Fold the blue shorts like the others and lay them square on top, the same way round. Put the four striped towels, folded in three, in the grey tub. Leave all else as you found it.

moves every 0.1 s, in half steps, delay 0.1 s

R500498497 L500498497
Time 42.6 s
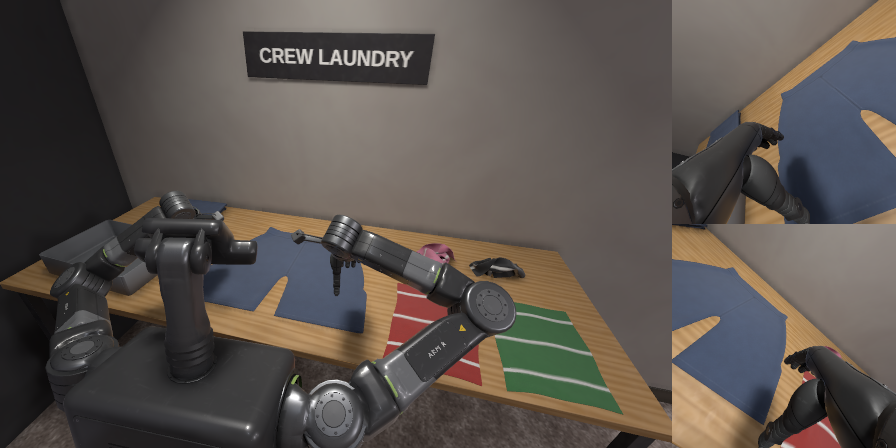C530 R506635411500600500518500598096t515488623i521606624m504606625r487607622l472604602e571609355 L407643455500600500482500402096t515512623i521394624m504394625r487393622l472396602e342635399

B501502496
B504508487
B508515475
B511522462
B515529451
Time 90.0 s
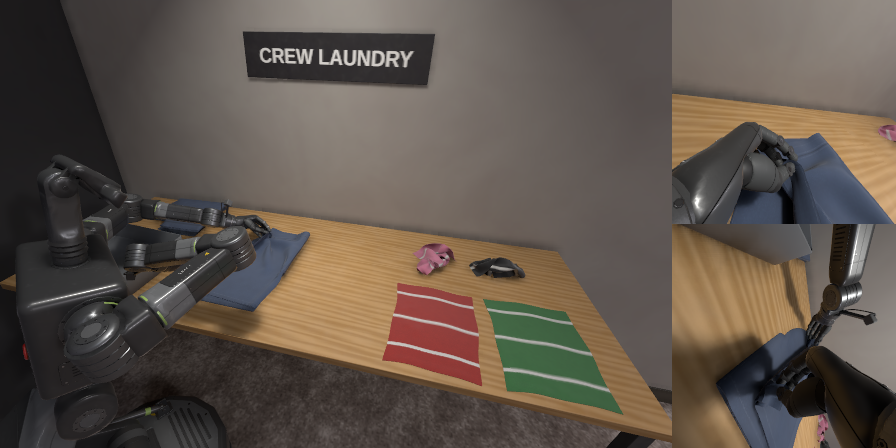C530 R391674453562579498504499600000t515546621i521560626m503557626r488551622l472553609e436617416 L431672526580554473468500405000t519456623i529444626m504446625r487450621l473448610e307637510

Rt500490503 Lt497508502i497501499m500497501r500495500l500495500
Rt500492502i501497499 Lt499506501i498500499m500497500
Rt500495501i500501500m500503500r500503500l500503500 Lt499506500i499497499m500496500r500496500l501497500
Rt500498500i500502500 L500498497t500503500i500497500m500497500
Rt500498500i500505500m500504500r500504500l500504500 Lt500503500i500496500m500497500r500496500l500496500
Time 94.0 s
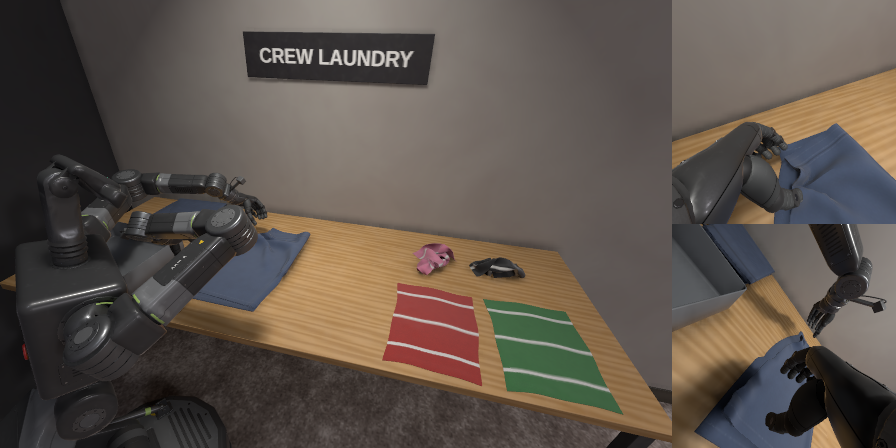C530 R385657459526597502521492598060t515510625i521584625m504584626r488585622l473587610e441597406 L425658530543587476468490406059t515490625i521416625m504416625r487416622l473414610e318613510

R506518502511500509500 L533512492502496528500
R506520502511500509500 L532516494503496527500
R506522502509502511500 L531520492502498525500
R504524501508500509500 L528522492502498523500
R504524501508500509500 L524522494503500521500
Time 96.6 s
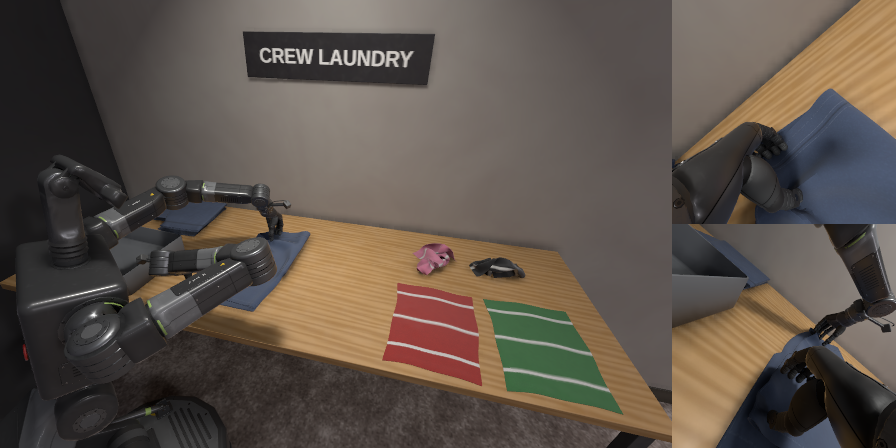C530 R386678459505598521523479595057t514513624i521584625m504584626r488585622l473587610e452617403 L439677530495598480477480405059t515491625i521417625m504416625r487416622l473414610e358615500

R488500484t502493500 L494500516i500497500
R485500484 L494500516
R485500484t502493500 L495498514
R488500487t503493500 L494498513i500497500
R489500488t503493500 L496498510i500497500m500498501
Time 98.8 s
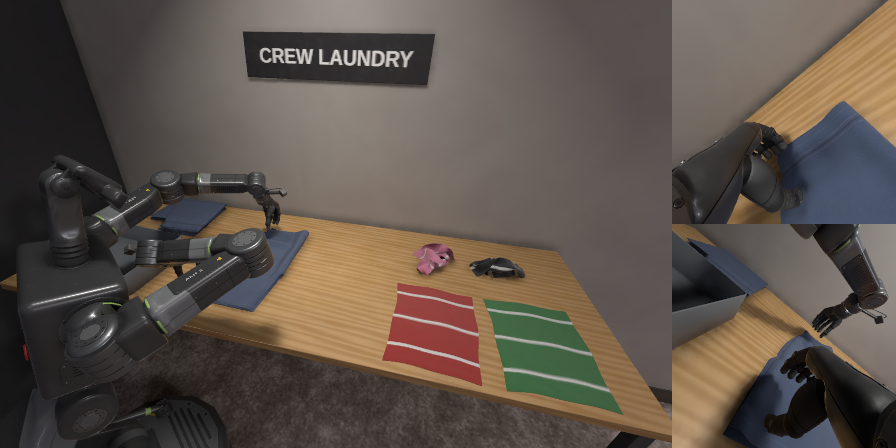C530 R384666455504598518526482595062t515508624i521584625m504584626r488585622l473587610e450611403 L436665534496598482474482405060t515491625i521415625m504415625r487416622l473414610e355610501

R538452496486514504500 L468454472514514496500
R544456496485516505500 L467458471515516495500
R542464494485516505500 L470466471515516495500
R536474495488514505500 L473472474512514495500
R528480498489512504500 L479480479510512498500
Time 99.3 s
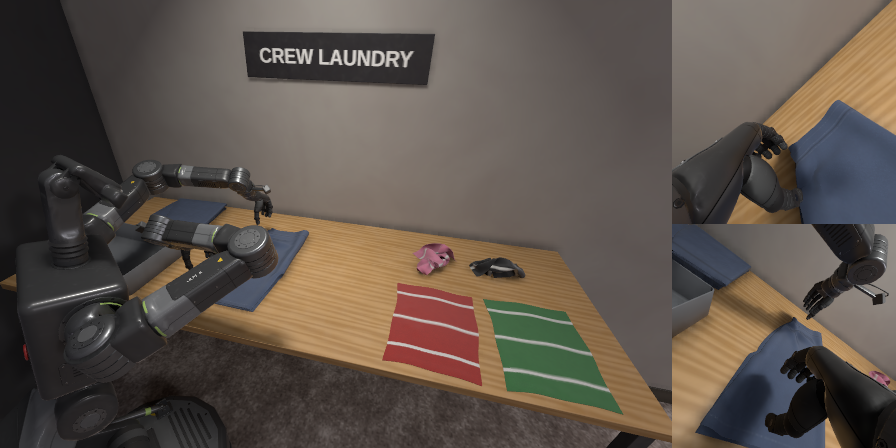C530 R393655453501600505539495592061t515509624i521584625m504584626r488585622l473587610e455604395 L428655528499600496461496408060t515491625i521415625m504416625r487416622l473414610e340603504

R518486497493508502500 L485488487507508498500
R508492497 L492494493
hold
R501498498500500500500
hold
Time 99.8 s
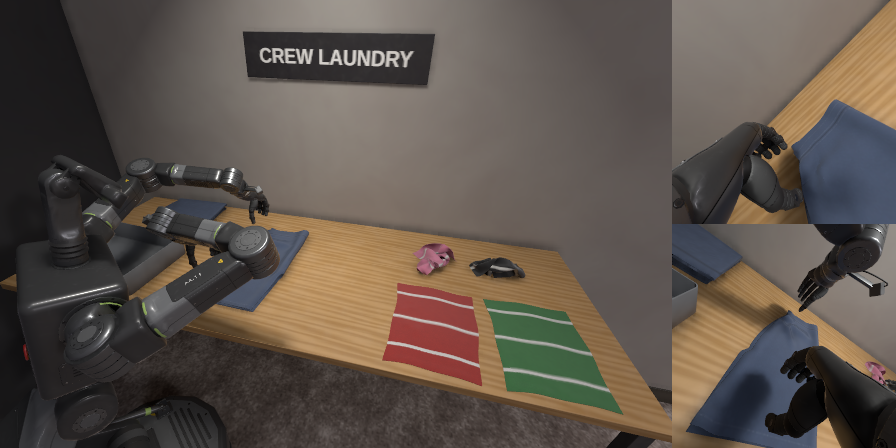C530 R397653453500600500543500590061t515509624i521584625m504584626r488585622l473587610e456603393 L425653527500600500457500410060t515491625i521415625m504416625r487416622l473414610e335601505

hold
B502495505
B507487515
B512477527
B517467538
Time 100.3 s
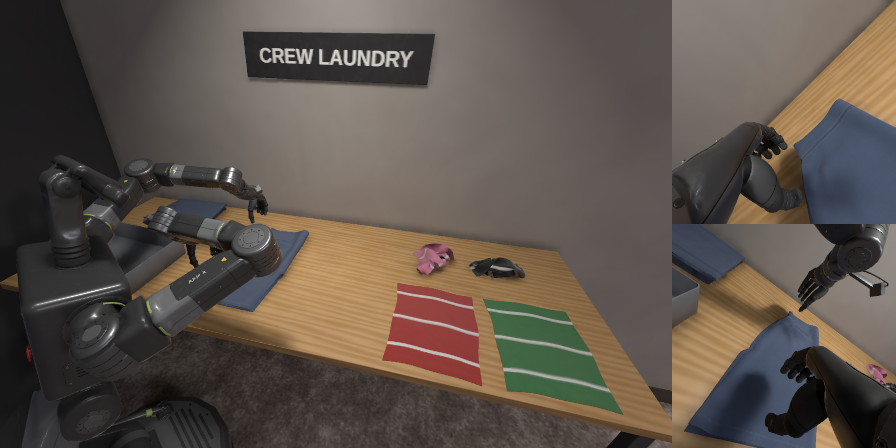C530 R397653453500600500540500592061t515509624i521584625m504584626r488585622l473587610e458603394 L424653528500600500460500408060t515491625i521415625m504416625r487416622l473414610e335601504

R504500495 B522459548
B525453556
B528449561
B531445565
B532443568
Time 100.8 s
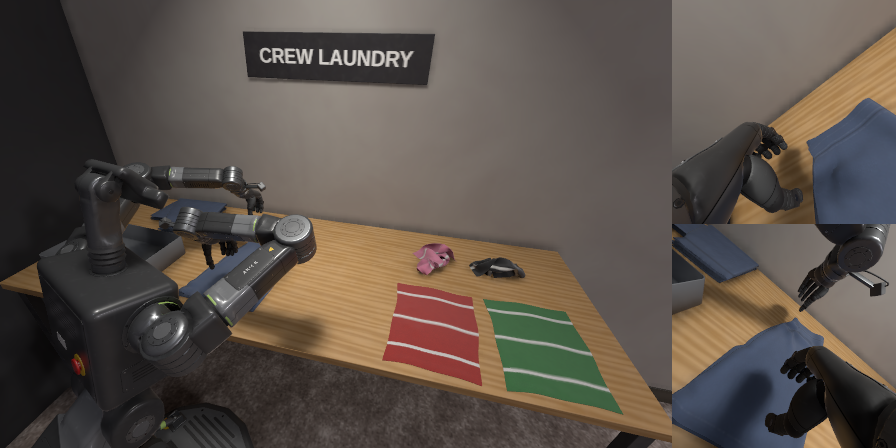C530 R408653455500600500521500598061t515509624i521584625m504584626r488585622l473587610e478603408 L419653533500600500479500402060t515491625i521415625m504416625r487416622l473414610e336601493

B531444567
B531445566
B529449562
L500498497 B526454555
B521460547
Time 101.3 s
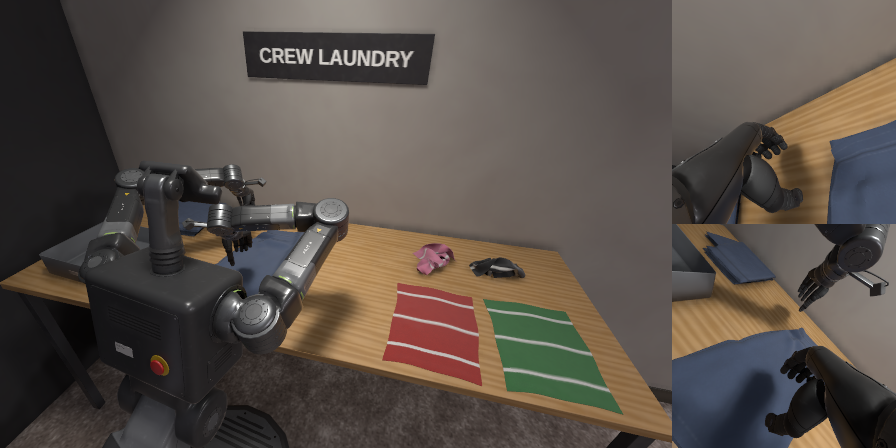C530 R421653460500600500496500600061t515509624i521584625m504584626r488585622l473587610e499603432 L412653539500600500504500400060t515491625i521415625m504416625r487416622l473414610e341601479

B516468537
B512477528
B507487516
hold
hold
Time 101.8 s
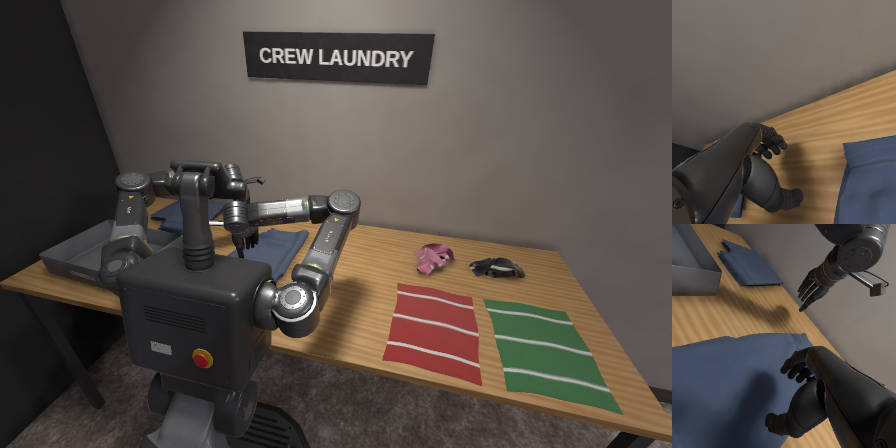C530 R425653463499600500485500599061t515509624i521584625m504584626r488585622l473587610e508603446 L408653541500600500515500401060t515491625i521415625m504416625r487416622l473414610e344601472

hold
hold
hold
hold
hold
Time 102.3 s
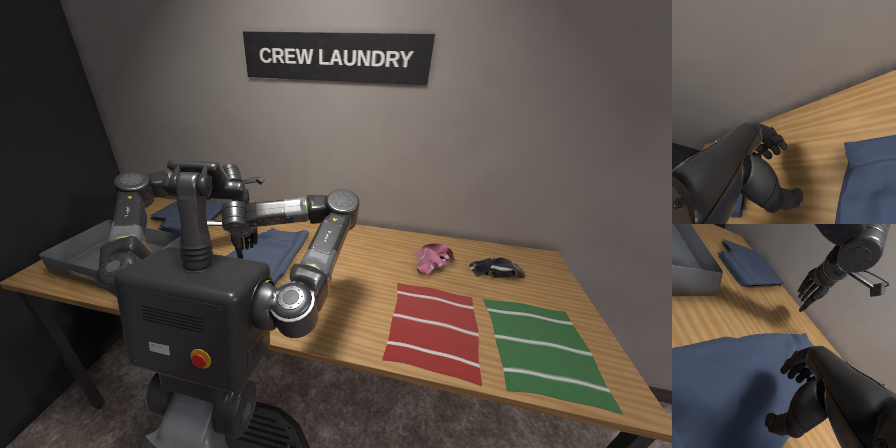C530 R425653463500600500485500599061t515509624i521584625m504584626r488585622l473587610e508603446 L408653540500600500515500401060t515491625i521415625m504416625r487416622l473414610e344601472

hold
R512498505 L505498497500504500500r500499500l500499500
R525498514l500501500 L513498498500510500500t500501500m500499500
R539498526 L520500499501518498500
R548498534500500503500i500501500m500501500r500501500 L525502498500522497500t500502500i500499500r500499500l500499500
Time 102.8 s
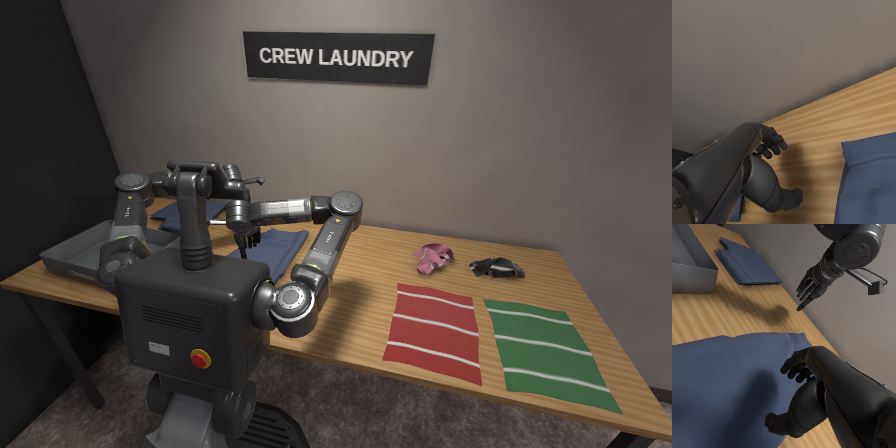C530 R428653466500600500485500599061t515509624i521584625m504584626r488585622l473587610e510604446 L409653540500600500510500400061t515491625i521415625m504415625r487415622l473413610e345602472

R558498546 L528506498500526497500
R567500554500498503500t500499500r500501500l500501500 L534506498500530497500i500498500m500499500r500498500l500499500
R571502559499498502500r500501500 L534506498500532497500
R565502559499500502500i500501500m500501500r500501500 L534506498500530497500t500502500m500498500r500498500l500499500
R561502561499500502500t500499500 L531508498500528497500i500499500
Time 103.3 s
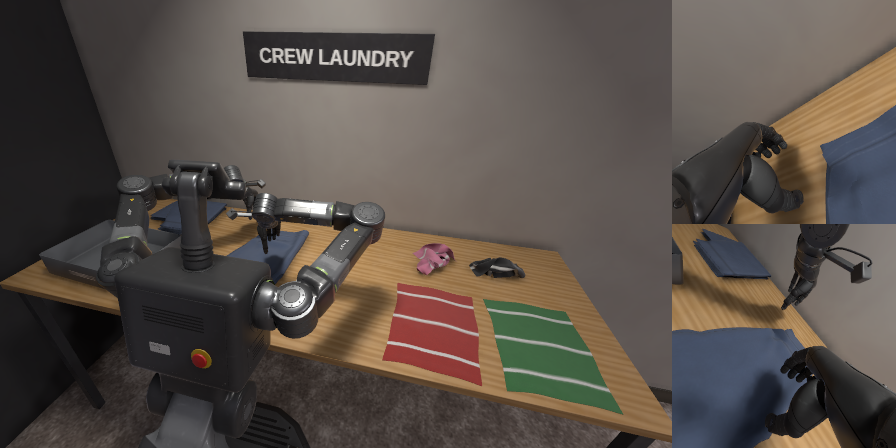C530 R444654479498600499484500599062t515508624i521585625m504585626r488586622l473589609e525609439 L417656540502600499484499401064t515492625i521413625m504414625r487413622l473411609e345605474

R555500561500500503500t500499500m500501500r500501500 L530508499500528497500i500498500m500498500r500498500l500498499
R550502565500500503500 L530510499498526499500r500499500e516510509
R544502565t500499500i500501500m500501500r500501500l500501500 L528510501498524499500t500502500m500498500r500499500l500497499e518506507
R537502567499500502500 L527510500498522499500e515512508
R532504567t500499500i500501500m500501500r500501500 L525512498498522499500i500499500r500498500l499496499
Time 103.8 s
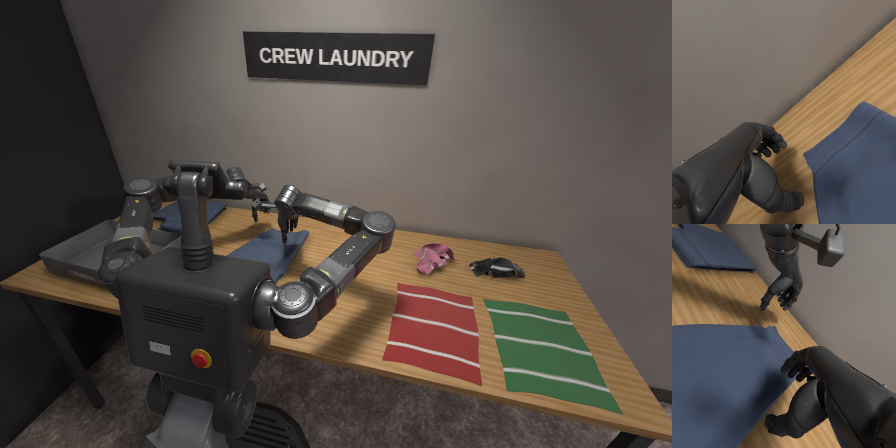C530 R457655496496600498484501599064t515507624i521586625m504586626r488587622l473589609e532614435 L425659541503600497462499408068t515495625i521412625m504411625r487411622l473411609e347608475

R522506569500500503500t500499500 L526512501498520499500
R516506570i500501500m500501500r500501500l500502499 L524512503498518499500t500501500i500498500m500499500l500498499
R515514571499500502500t500499500 L521514500498516499500
R515522571t500499500i500501500m500501500r500501500 L521512500498516499500t500502500m500498500r500499500
R513528573499500502500t500499500 L521514500498514499500i500499500
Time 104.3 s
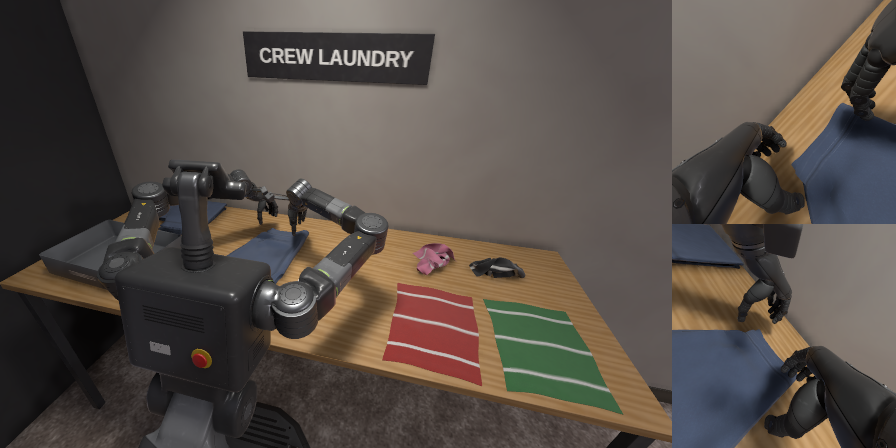C530 R462658515494600496484503599066t515506624i521587625m504587626r488588622l473587610e528618439 L431663541503600495446497416071t515496625i521410625m504410625r487410622l473410609e351612477

R512532571t500499500i500501500m500501500r500501500l499504499 L520516501497512500500i500499500r500498500l499496499
R510530565500500500500t500499500 L518516500497510500500
R508526552 L513512501500508500500
R504518538500500500500 L508508499500506500500
R503514527 L506504500
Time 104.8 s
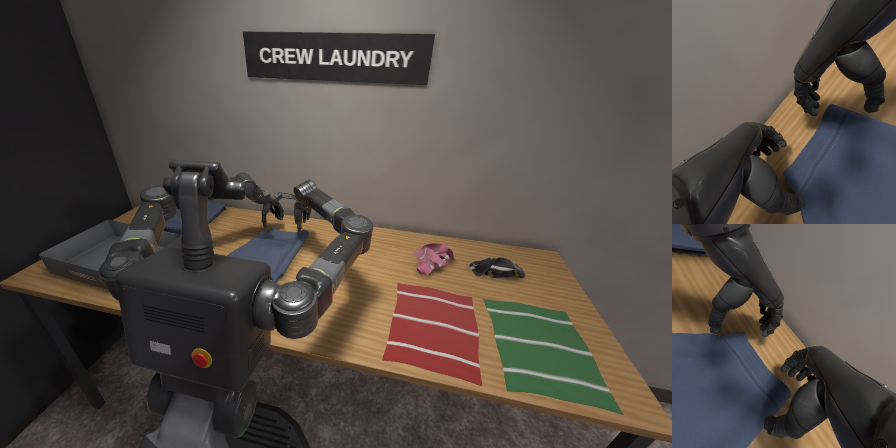C530 R465666532494600494484505599068t515505624i521588625m504588625r487589622l472591609e519623445 L436667542503600493438496421073t515497625i521409625m504409625r487408622l473408608e356616479

R502506513 L504500498500502500500
hold
hold
hold
hold
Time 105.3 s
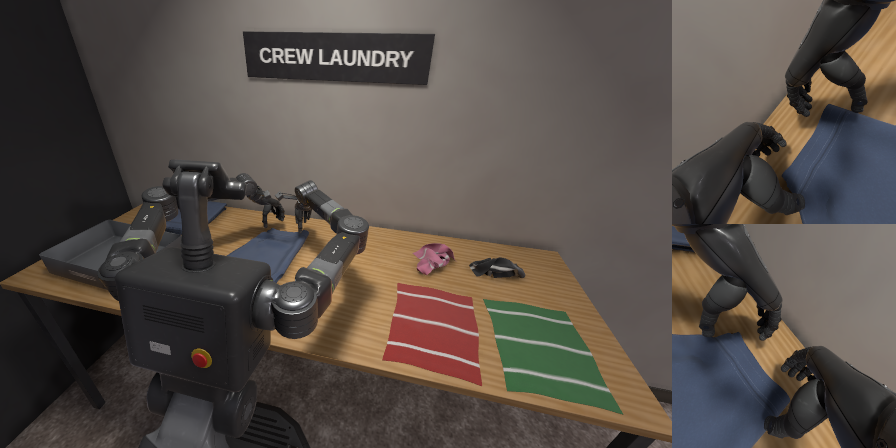C530 R465667535494600494484505599068t515505624i521588625m504588625r487589622l472591609e516624447 L436667542503600493437496422073t515497625i521409625m504409625r487408622l473408608e357617479

R500502500 L500502497
R500508500t500499500i500501500m500501500r500501500 L500508497
R498514499 L501514498
R498518499l500501500 L500518500
R497522500 L501524498
R497528500t500499500m500501500 L501528498e506510502
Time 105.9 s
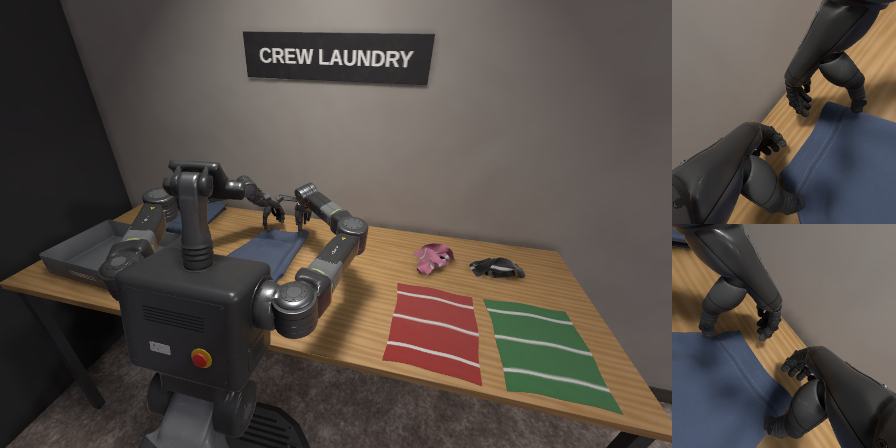C530 R465670535494600494484505599070t515505624i522589625m504589625r487590622l472591609e515626447 L436670542503600493437496422074t515497625i521409625m504409625r487408622l473408608e357618480

R497530500 L501530498
R497530500 L501528498
R497524500 L500524497
R497522500i499501500r500501500 L500520497
R500514500 L501516498
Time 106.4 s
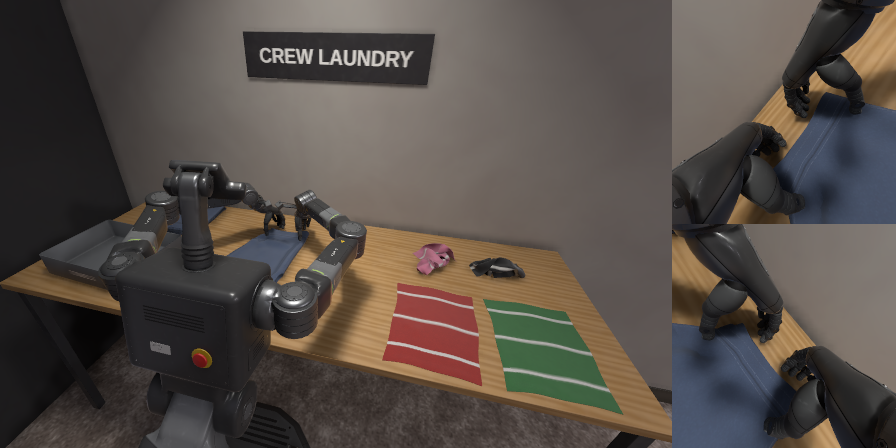C530 R464678536494600494484505599071t515504624i522589625m504590625r487590622l473591609e514630448 L437678543503600492437496422074t515497625i521409625m504409625r487408622l473408608e357621480

R500510500 L501510498
Rm500501500 L500508497m500499500
hold
Lm500498501
Rt501501500m500502501
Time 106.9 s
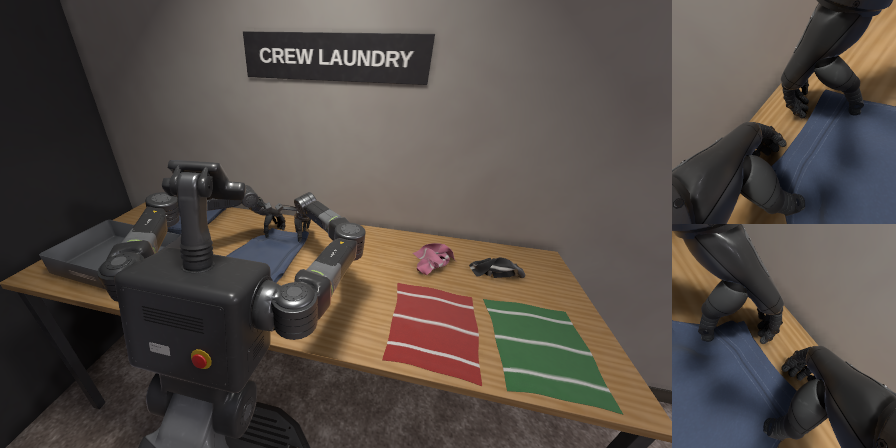C530 R464680536494600495484504599072t515503624i521590625m504589625r487591622l473591609e514631448 L437680543503600493437497422074t515498625i521409625m504410625r487408622l473408608e357622480

Rm500503501 Lt500500499
R501508496499500502500t501504501i500499500m500499501r500495500l500497501 Lt501500500i500501500m500500501r500504500l500502501
R501508493502500501500t501509500i500496500m500498500r500493500l500495501 L497508495501500498500t500495500i500504500m500502500r500508500l500506501
R502508491502500501500t501515500i500493500m500496500l500496500 L495508493t501486501i500508500m500505500l500506501
R501508490t501524499i500489500m500493500l500499499 L494508492t501477500i500511500m500507500
R501508493t502527498i500488500m500492500r500497500l499499499 L497508492t501473498i499512500m500509500r500503500l500502500
R502508494t502522497i500490499m500492499r500494500l499498498 L497508495t501474496i499511499m500508499r500505500l500504500
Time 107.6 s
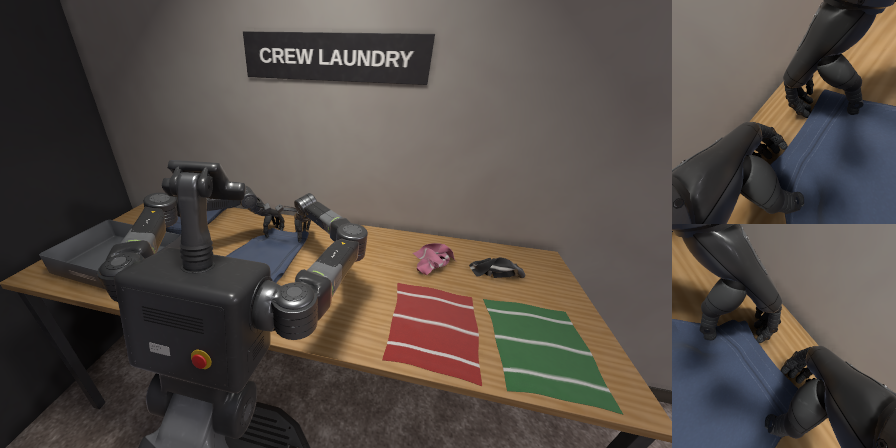C530 R464680535493600496483503599059t515510624i521583625m504585625r487584622l474583611e515631447 L436680542504600494437498422063t515493625i521417625m504414625r487415622l473414609e356622480

R504508495t501509499m500493500r500491500l499494498 L498508496t501480496i500511499m500510499r500509500l500508500
R504508495t499500500i500498500m500494500r500489500l499492498 L498508496t501490498i500508499m500509499r500512500l500511500
R502506494t499497501r500493500 L497506495t500497500i500505500m500506500r500508500l500507500
R504506493t499494501i500503500m500499500r500501500l500501500 L495506493t500506501i500498500m500499500r501500500l499500500
R505508491t499491501i500503500m500501500r500505500l500505500 L495506493t499512502i500494500m500496501r500495500l500495500
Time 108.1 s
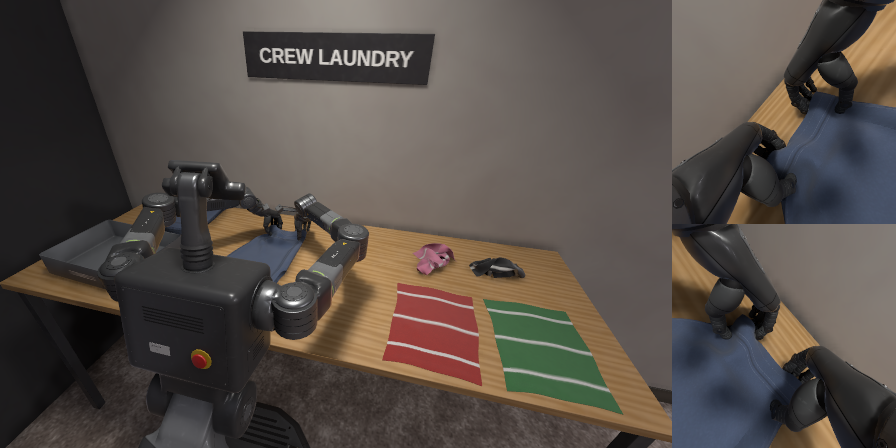C530 R464680534493600496483503599034t516526623i521574625m504576625r487572622l472574609e516631447 L435680541504600494437498422027t516470622i521429625m504427624r487427622l473425609e354622480

R504508490t499490501i500503500m500502500r500506500l500506500 L494506492499500502500t499514502i500493500m500495501r500494500l500494500
R504508490t499492501i500500501m500499500r500501500l500502500 L494506492i500497501m500499501r500499500l500499500
R504508490t499493501 L495506490t499510502
R504508490t499497501m500499500r500496500l500496500 L495508490t500502501i500499500m499500500r500504500l500505500
R504508490498502499500t500505500i500496499m500499500r500495500l500495500 L494508492499500502500t500493500i500503500m500501500r500504500
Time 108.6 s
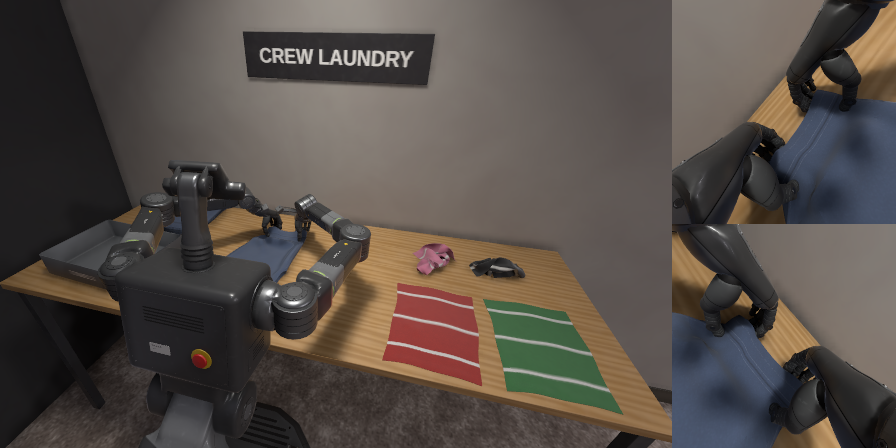C530 R465680533493600497483502599040t516521623i521576626m504577625r487577622l472579609e518631446 L435680540504600494437498422043t515480624i521423626m504423625r487423622l472421609e353622479

R504508490t501516497i500491498m500496499 L494508492t501483497i500508499m500504499
R502508491498500499500t502525494i500486497m500493499r500497500l500497500 L495508493t502474492i500515497m500508498r500502500
R502508494t503529490i500484496m500490498r500498500l500498500 L497508495t503469489i500518496m500511498r500503500l500503500
R502506494i500487497m500491498r500496500l500496500 L497506495499500502500t502478492r500504500l500504500
R504504493t500508497i500492498m500493499r500494500l500494500 L495504493t501491498m500506500r500505500l500505500
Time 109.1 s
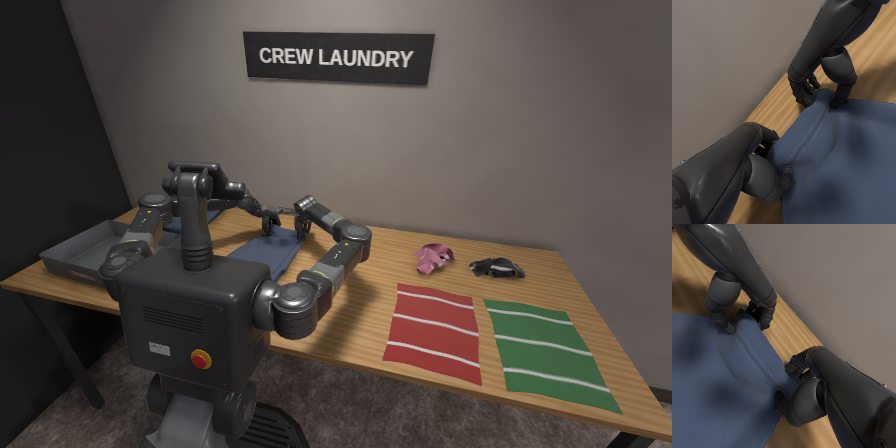C530 R465680532494600496484503599010t517543619i521564623m504571624r487571622l472573609e519631446 L434680539503600493437497422011t517457618i521434623m504430623r488428622l472426609e352622479

Rt499499502i500496500m500496500 Lt500499501i499506499m500503500r500506500l500505500
Rt499495503i500498500r500496500l500496500 Lt499503502i499505500m500502500r500505500l500505500
Rt499493503i500499500m500497500r500497500l501497500 Lt499506503i499503501m500501501r500504500l500504500
Rt499493503i500500501r500497500 Lt499507503i500502501
Rt498492503m500499501 Lt499507503i500501500r500503500l500502500
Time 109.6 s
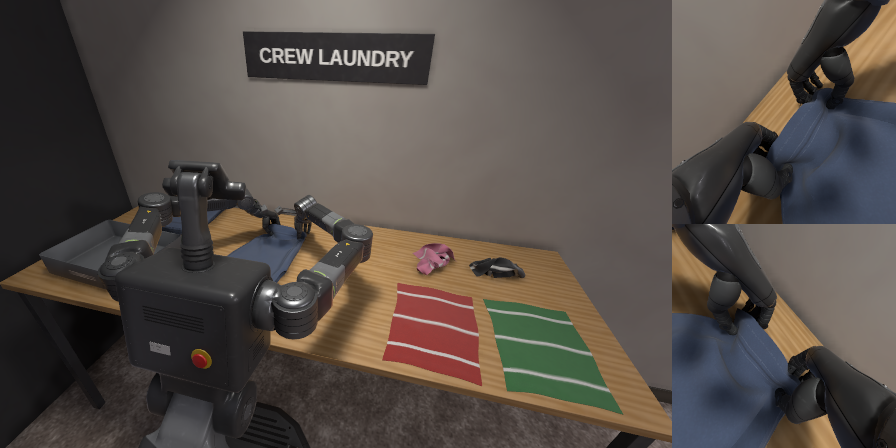C530 R465680531493600496484503599010t517542620i521564624m504568624r487565622l472566609e519631445 L434680538503600493437497422009t517458620i521434625m504433624r487435622l472433609e352622479

Rm500499500l500499500 Lm500501500l500502500
Rm500498500l500499500 Lt499503501i500502500l500502500
Rt499495502r500499500 Lt499504501i500501500r500502499
Rt499494502i500501500l500499500 Lt499505501
Rt499493502r500500499l500501500 L495506496t499506502r500500499l500499500
Rt498492502i500499500m500497500r500501500l500502500 Lt499508502i500502500m500502500r500498500l500498500
Rt498495502i499500500m500499500r500499500l500499500 L497504497t499504501i500501500m500500501r500501500l500501500
R504506495t499502500i500497499m500498499 Lt499498500i499504499m500501500
Rt500509497i500494498m500496498 Lt500492498i499507498m500502499
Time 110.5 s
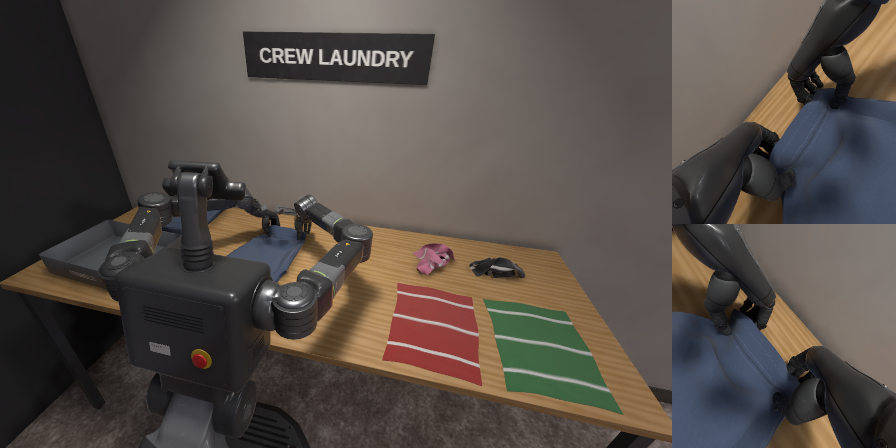C530 R465680531493600496484503599015t517536622i521564625m504568626r487563622l473565609e519631445 L433680538503600493437497422015t516464623i521434625m504434625r487437621l472435609e352622479

Rt500509497i500493498
R503506497t499507498i500495499 Lm500502499
Rt500513495i499492498m500494499 Lt500489496i500508498m500504499r500501500
R503504497t502521490i499487495m500492497r500499500 Lt501482492i500512496m500506498
Rt502522489i499486495m500491497l500499500 Lt502477489i499515495m500507498l500501500
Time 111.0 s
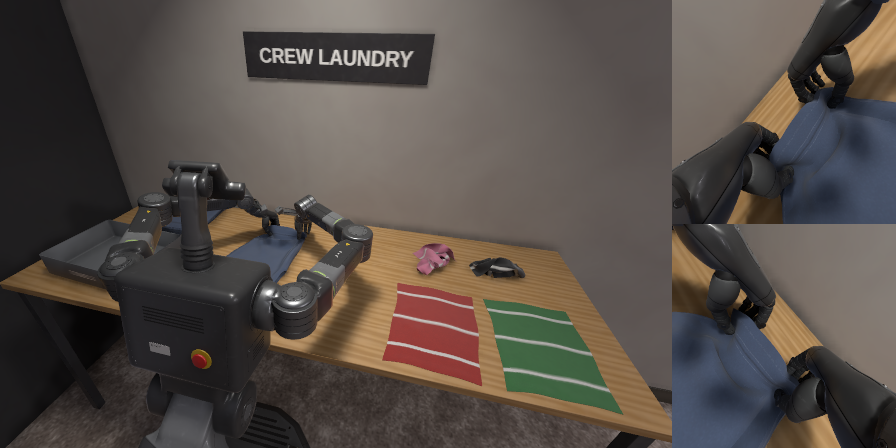C530 R465680531493600496484503599006t517542621i521561624m504566625r488562622l473563609e519631445 L433680538503600493437496422007t517459622i521438624m504437624r487439622l472437609e352622479

R503504497t502521489m501491497r500498500 L497502497t502477489i499515495m500507498r500502500
R503502497t502520490i500484495l500498500 Lt502477489i499516495l500501500
Rm500494498r500498500 Lt503477488m501507497r500502500l500502500
Rt502520490i499483494 L497500500t503477488i499518494m501508497r500502500
Rt502521489i498482493m500493498r500497499l500498500 Lr500502500l500502500
hold
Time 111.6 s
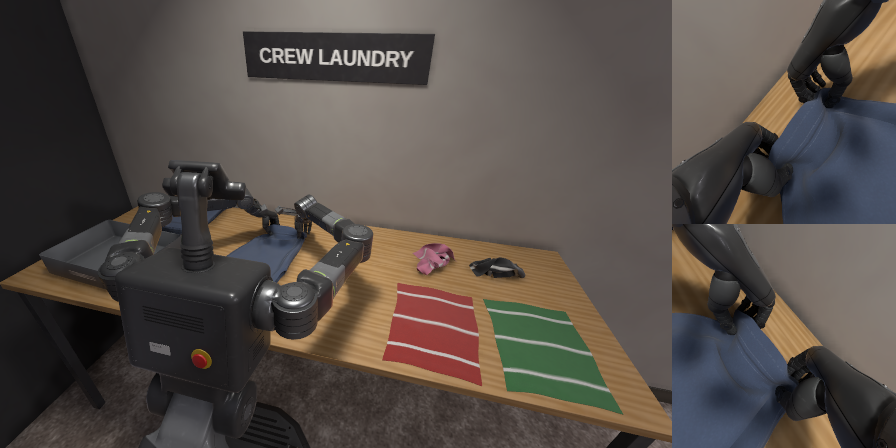C530 R465680531493600496484503599000t517546620i521562625m504560624r488560622l473561609e519631445 L433680538503600493437497422003t517456621i521437625m504438624r487441622l472440609e352622479

L497502497t502476487i500519493m500508497r500502500
Rt502521489i499481493r500498500l500499500
Ll501501500
Rm500493497 Lm501508497
Rt502522489l500499500
Rr500498500 Lt502476487
Ri500480493 Lm500508497
hold
R503504497t502522488m501492497r500498499l500499500
R501500496t502523488 L497498497500500500500
R502496494500500500500i498480492r500498499 L498492496501500498500
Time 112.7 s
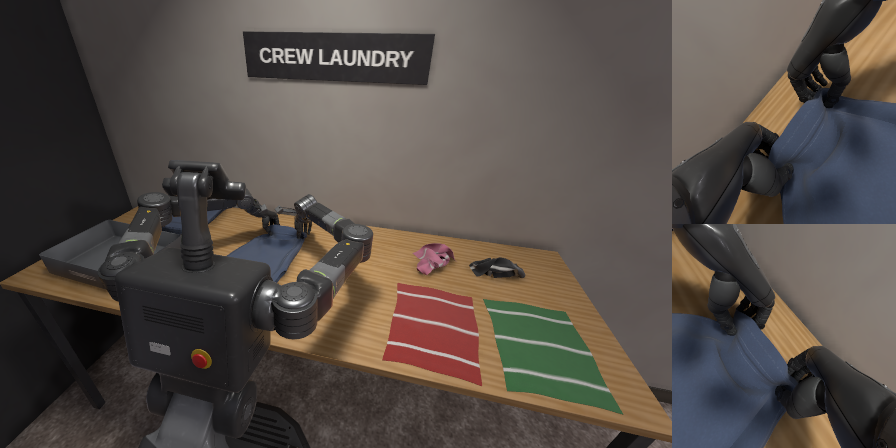C530 R465680531493600496484503599000t518546621i522561626m504559624r487557622l472558609e519630445 L433680538503600493437497422003t517456621i522438625m504439625r487443622l473441609e351622479

R502488491504500501500i497479492l500499500 L497484495504500495500
R502480491507500501500t502523487m500492497r500498500 L497476492507500495500m501508497e488484495
R501470490510500501500 L498470490507500495500i498520493e485482492
R502464489511500502500m501492497 L496464489508500494500t502476487l500501500
R502466489511500502500t503523487i500478491r500498499 L496466489509500492500r500501500
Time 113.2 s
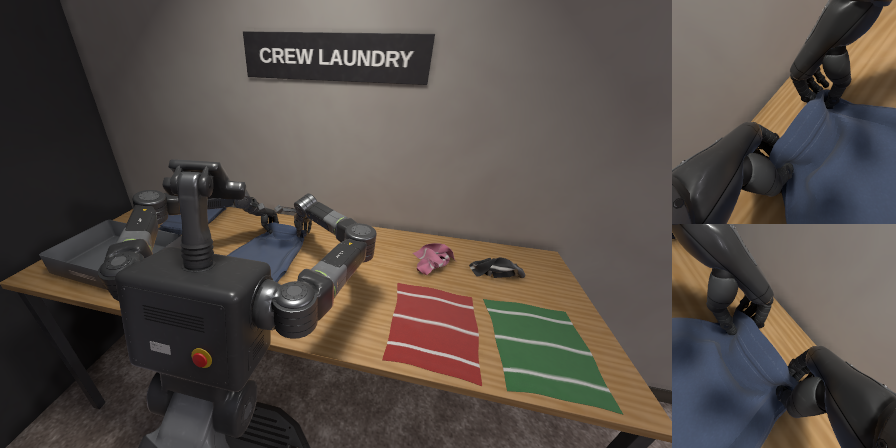C530 R465676530493600501484498599000t516547621i519562626m503559624r487556622l472556609e522629444 L433676537506600497437502422002t518456621i522437625m504440625r487443622l473441609e348619478

R502466489511502502500l500499500 L498464490509500492500t502475487m500508497
R499464489511502502500 L498466490508500494500
R501464490511500502500 L498464490508500494500i498521492r500501499
R501468490510500501500 L498468490508500494500t502475487m501509496r500502499l500501500
R501476490507500501500 L498474490507500495500
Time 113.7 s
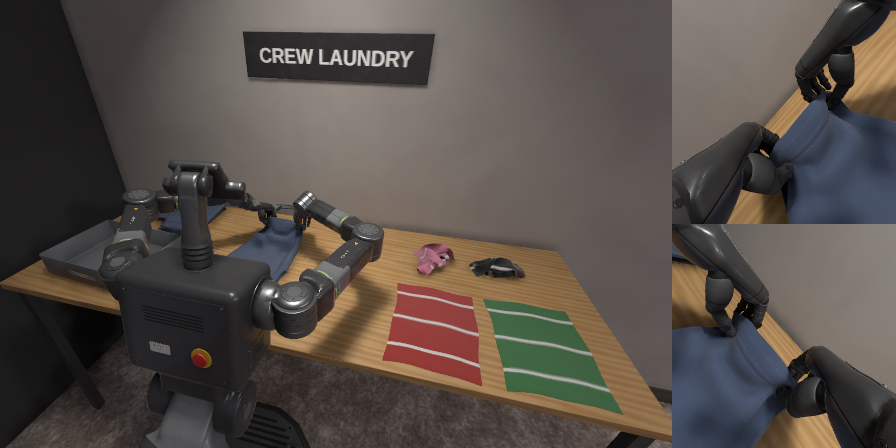C530 R464667528491599511484487598000t516547621i519562626m504559625r487555622l472555609e527626440 L433667535513599505438512423002t517455621i522437626m504440625r487444622l473442609e342617475

R501482493506500502500 L498482493505500497500i498522492
R501486496504500501500 L498486496m500509496
L500490497501500498500
Lt502475486
hold
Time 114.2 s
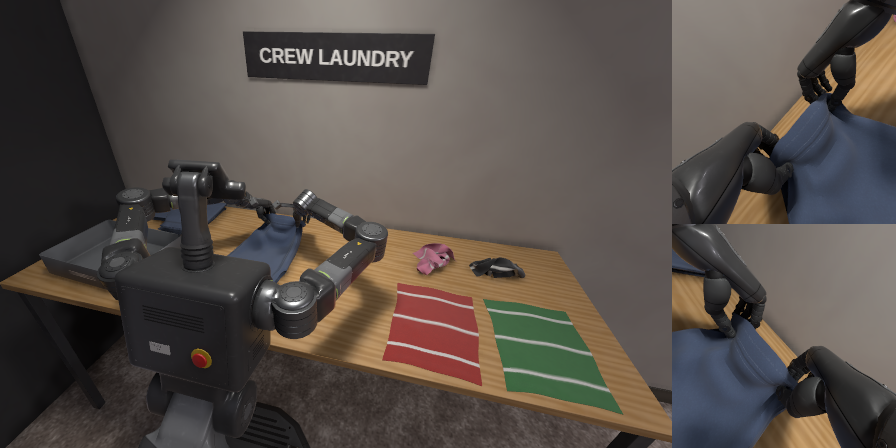C530 R464663527490598516484482597000t516547621i519562626m504559625r487555622l472555609e529625439 L432663534516598509438517423002t517455622i521437626m504440625r487445621l473443609e340616474

hold
R499488492501500498500 L498490493503498500500
R499478486504500498500 L496480486506498500500
R498466477508500497500 L496468478507498501500
R498460472508500494500 L495460472509498502500e489478491
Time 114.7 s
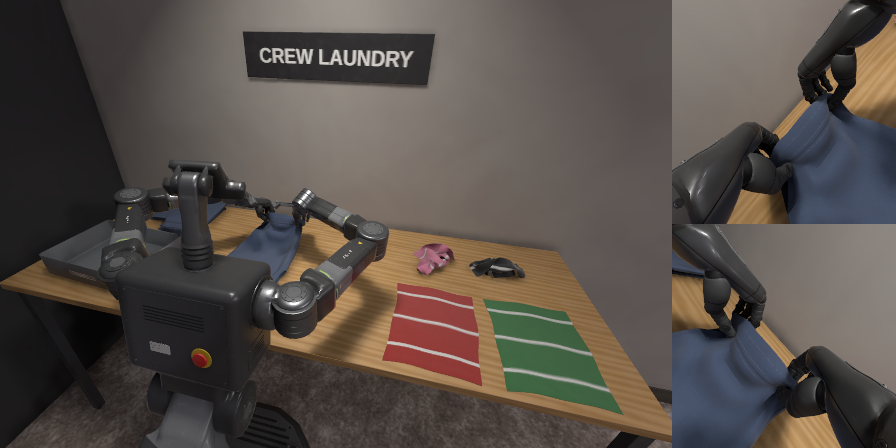C530 R464661526491598517484481597000t516547621i519562626m504559625r487555622l472555609e529624439 L432661533516598511439519423002t517455622i521437626m504440625r487445621l473443609e339615474

R496448468509498492500 L496448468511498502500e485472487
R496440465511498494500 L493440465514498502500e483474486
R496436465511500494500 L492438467514498502500e482474484
R496432468512500492500 L494436468514498502500e486472485
R498434472512498492500e505462488 L495436472513498501500
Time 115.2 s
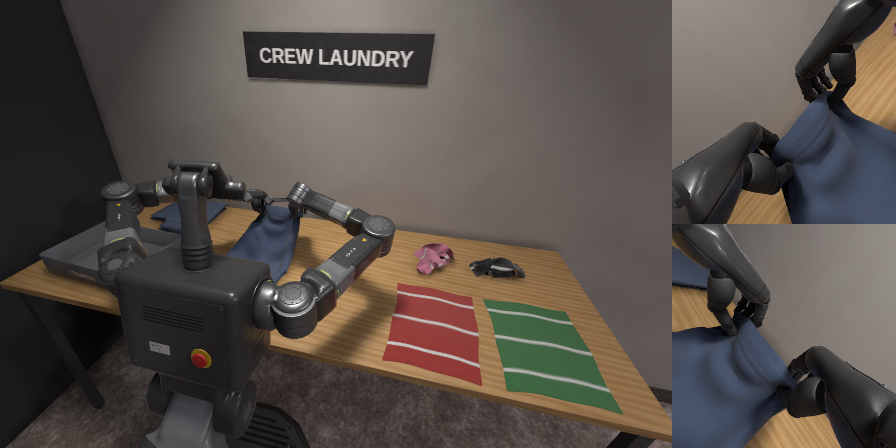C530 R463647518497596527482473594000t516548621i519562626m504559625r487555622l472555609e533618435 L431647525515596523440527425002t517455622i521437626m504440625r487445621l473443609e334609470

R500434476512500495500 L496434478514498499500
R501432480512500495500 L496432480514496499500
R500434484512500495500 L496434483513496501500
R501432490512500495500m500491496 L498436490513498501500
R502432494512500495500 L498436496513498501500
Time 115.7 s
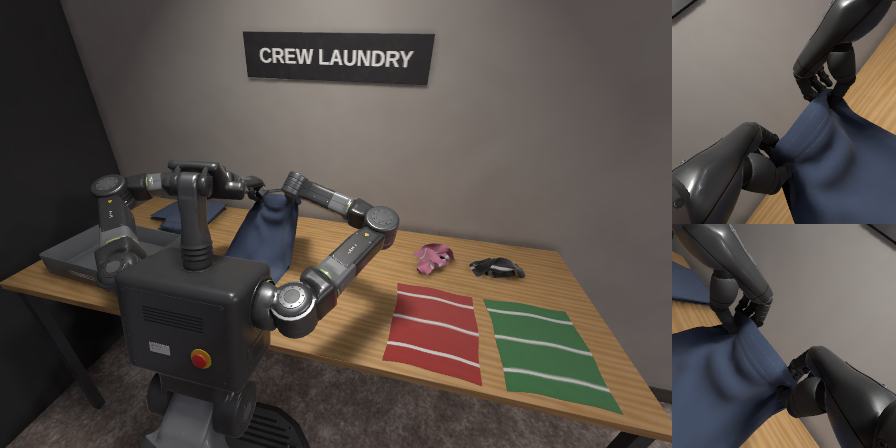C530 R462630514501593538479463591000t516548621i519562626m504559625r487555622l472555609e534609432 L430630521515593535442537427001t517455621i521437626m504440625r487445621l473443609e332602467

R503432497512500495500 L498432499513498498500
R504432501512500495500 L499432502513498498500e504478493
R503430505511500496500 L499432507514500499500e505474491
R503428508513502498500 L501432508514500499500
R505430510513502498500 L501432511513500498500
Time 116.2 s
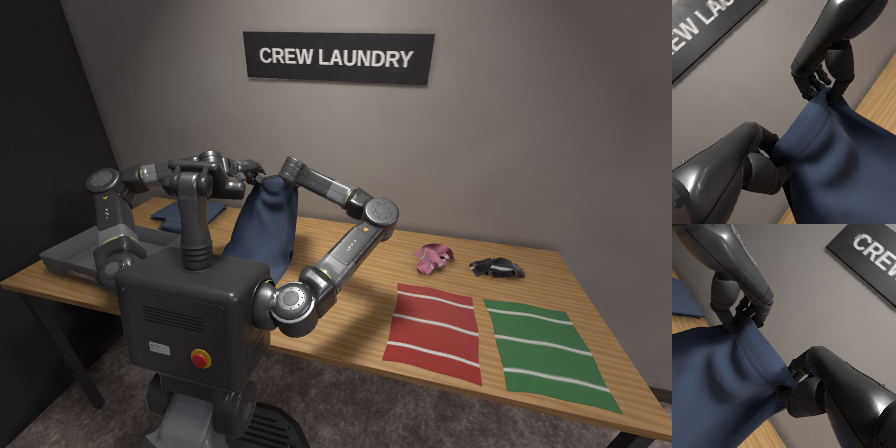C530 R462613515504588547477455586000t516548621i518562626m503559625r487554622l472555609e532602431 L430614522516588545443546432001t517454621i521437626m504440625r487445621l473443609e332597464

R506430511514500496500 L501430514513500498500
R507430514513500498500 L501430514513500498500i499523491
R507428514513500498500 L501430514511500496500e512478495
R505428512510502498500 L501430514510500498500
R505428512510502498500 L501430514510500498500
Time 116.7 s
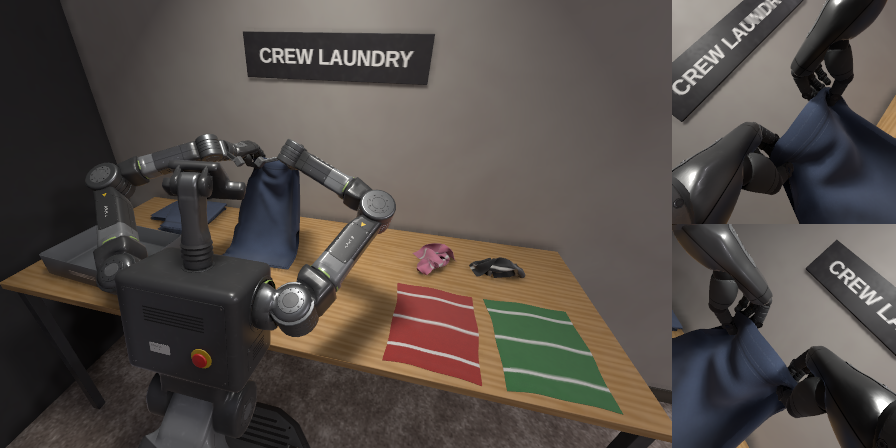C530 R463595519506582556476446581000t516548621i518562626m503559625r487554622l472555609e529596431 L431596526519582553444554437001t518454621i523437626m504440625r487445621l473443609e335592463

R505430512510500498500 L502428513510500498500
R506430511508500499500 L502430513507500498500
R506430511507500498500 L502430513507500498500
R504430511507500498500 L502430510507498498500e524472494
R504430511 L501430511506498500500
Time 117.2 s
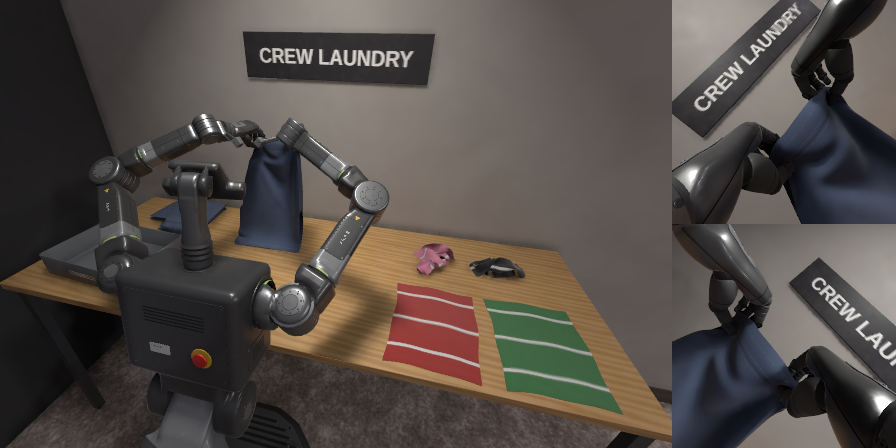C530 R464578523507579562475442577000t516548621i518562626m503559625r487554622l472555609e524590431 L432579530520579559445558441001t518454621i523437626m504440625r487445621l473443609e339587463

R505428510506502500500 L501428511506500500500
R505438510 L502438510
R505448510504500498500 L501448508504500498500
R505460507503500500500 L502460507
R503470503 L502470504
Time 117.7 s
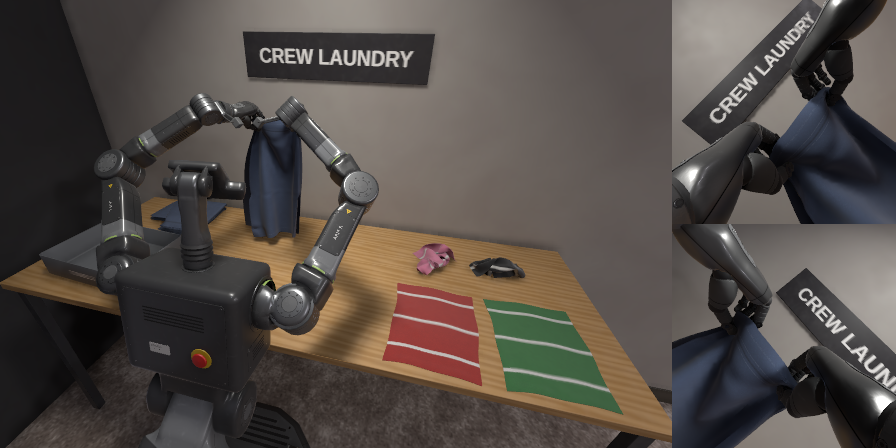C530 R465563526508577564475440576000t516548620i518562626m503559625r487554622l472555609e517583432 L432564533521576561445561442001t518454621i523437626m504440625r487445621l473443609e346581462

R503482500 L500482500
hold
hold
R503496497 L498496499
hold
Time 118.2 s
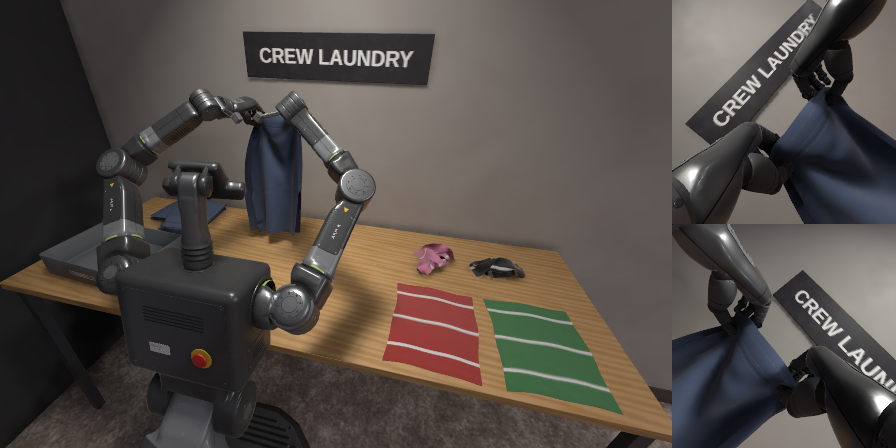C530 R465561527508576564475439575000t516548620i518562626m503559625r487554622l472555609e515582432 L432562534521576561445561443001t518454621i523437626m504440625r487445621l473443609e348580462

hold
hold
hold
hold
hold
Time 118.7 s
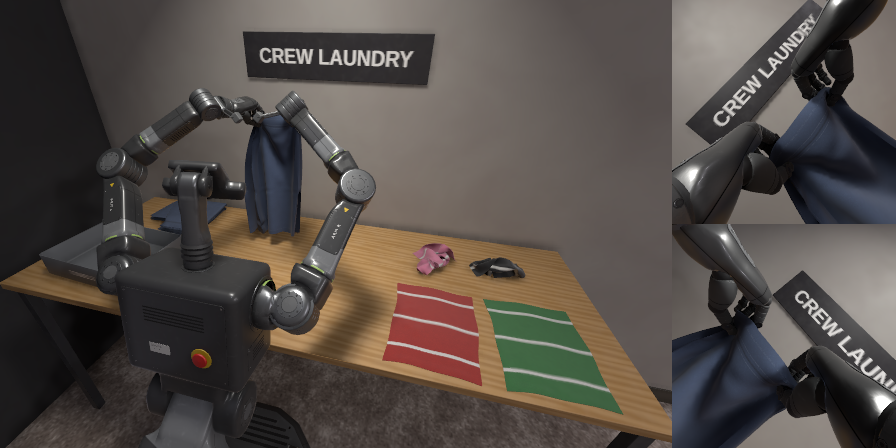C530 R465560527508576564475439575000t516548620i518562626m503559625r487554622l472555609e515582432 L432562534521576561445561443001t518454621i523437626m504440625r487445621l473443609e348580462

hold
hold
hold
hold
hold
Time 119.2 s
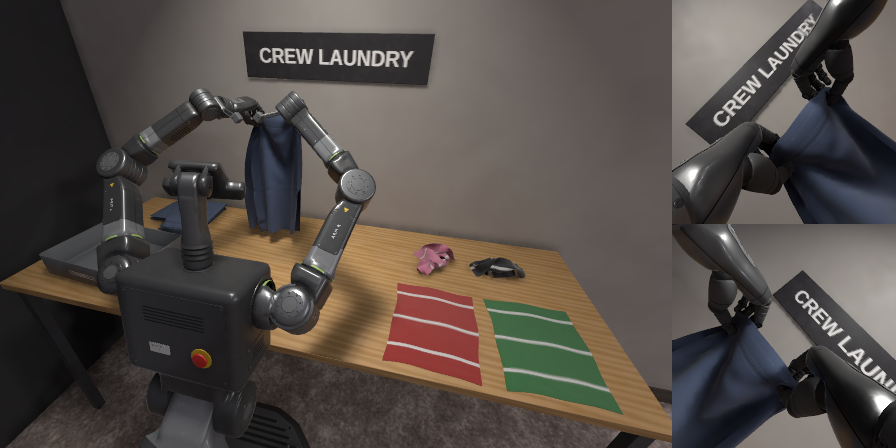C530 R465560527508576564475439575000t516548620i518562626m503559625r487554622l472555609e515582432 L432562534521576561445561443001t518454621i523437626m504440625r487445621l473443609e348580462

hold
hold
hold
hold
hold
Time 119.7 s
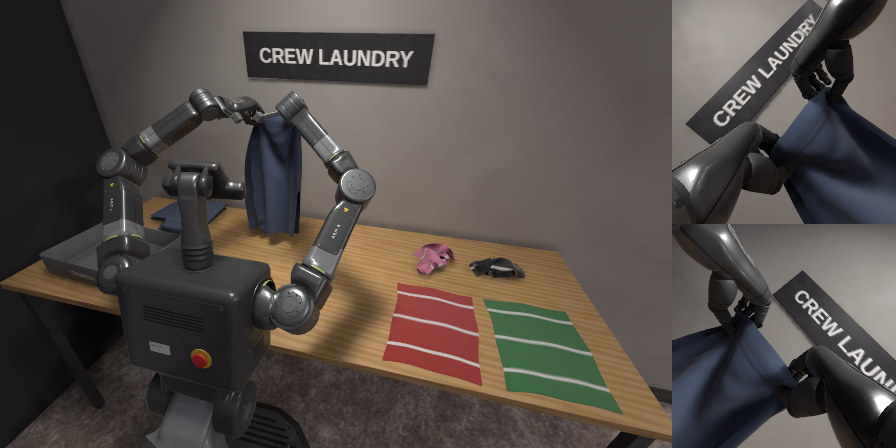C530 R465560527508576564475439575000t516548620i518562626m503559625r487554622l472555609e515582432 L432562534521576561445561443001t518454621i523437626m504440625r487445621l473443609e348580462

hold
hold
hold
hold
hold
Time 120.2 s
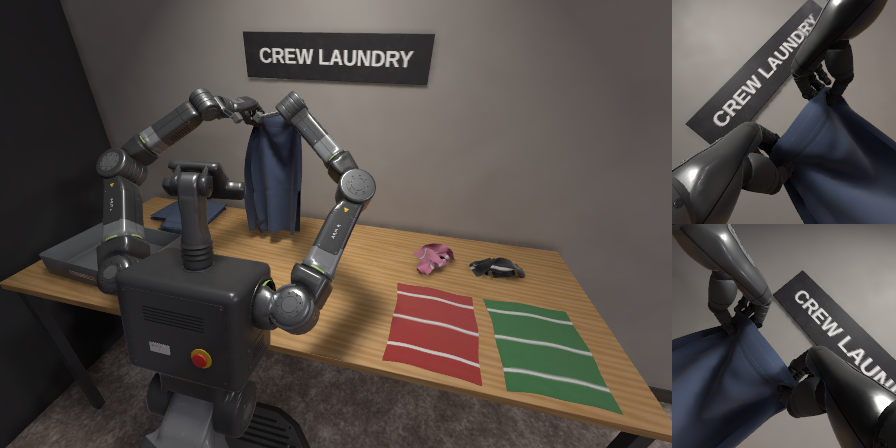C530 R465560527508576564475439575000t516548620i518562626m503559625r487554622l472555609e515582432 L432562534521576561445561443001t518454621i523437626m504440625r487445621l473443609e348580462

hold
hold
hold
hold
hold
